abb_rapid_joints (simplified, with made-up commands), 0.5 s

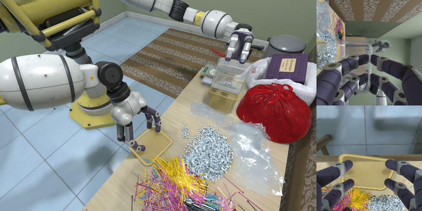R joints 104 30 -113 107 69 -65 -9, 770 -155 437, 34 1 -94, -5 100 0, 87, tips 30 -57 234, 29 56 234, -29 56 235, -29 -57 235. L joints 62 39 -50 58 -24 67 -93, 949 285 657, 23 -97 9, -1 9 100, 0, tips 29 11 233, 29 -10 233, -29 -10 233, -29 10 233. Torso joints 258. Camera 1078 -365 1080, -45 46 -77, 78 63 -7
T_ROB_R: MoveAbsJ [103.8,29.7,-112.7,106.5,69.2,-65.4,-9.1], v10, fine, tool0;
T_ROB_R: g_MoveTo 87.3;
T_ROB_R: Set_thumb [29.6,-56.5,234.4];
T_ROB_R: Set_index [29.5,56.3,234.5];
T_ROB_R: Set_middle [-29.5,56.4,234.8];
T_ROB_R: Set_ring [-29.5,-56.8,234.7];
T_ROB_L: MoveAbsJ [61.9,39.3,-49.9,57.9,-24.3,67.1,-93.3], v10, fine, tool0;
T_ROB_L: g_MoveTo 0.0;
T_ROB_L: Set_thumb [29.4,10.7,233.0];
T_ROB_L: Set_index [29.5,-10.3,233.3];
T_ROB_L: Set_middle [-29.5,-10.5,233.4];
T_ROB_L: Set_ring [-29.5,10.2,233.2];
Set_torso [257.9];

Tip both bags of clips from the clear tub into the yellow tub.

T_ROB_R: MoveAbsJ [103.7,30.5,-113.0,110.5,67.5,-66.9,-6.0], v60, fine, tool0;
T_ROB_R: g_MoveTo 89.1;
T_ROB_R: Set_thumb [29.5,-57.1,234.2];
T_ROB_R: Set_index [29.5,57.5,235.1];
T_ROB_R: Set_middle [-29.5,56.8,234.9];
T_ROB_R: Set_ring [-29.5,-56.8,234.9];
T_ROB_L: MoveAbsJ [57.6,33.9,-45.0,47.8,-14.7,76.6,-101.0], v100, fine, tool0;
T_ROB_L: Set_thumb [29.4,-14.2,220.1];
T_ROB_L: Set_index [29.5,26.7,212.3];
T_ROB_L: Set_middle [-29.5,29.4,209.5];
T_ROB_L: Set_ring [-29.5,-26.9,212.2];
Set_torso [258.9];
